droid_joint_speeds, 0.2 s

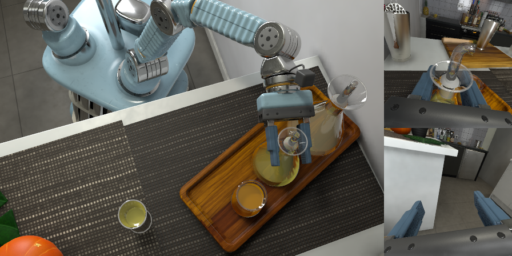R joints -6 -52 -9 133 30 35 100, 317 -254 931, 88 43 -19, 47 -80 37, 94. L joints 53 -8 -15 56 42 54 131, 301 706 1106, 82 53 -23, 54 -84 0, 47. Torso joints 241. Camera 554 634 1788, -30 -16 -94, -47 88 0

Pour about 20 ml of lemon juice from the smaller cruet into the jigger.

[0.00, 0.00, 0.00, 0.00, 0.00, 0.00, 0.00, 0.00, 0.00, -0.03, 0.02, 0.07, -0.01, -0.07, -0.03, 0.25, 0.000]
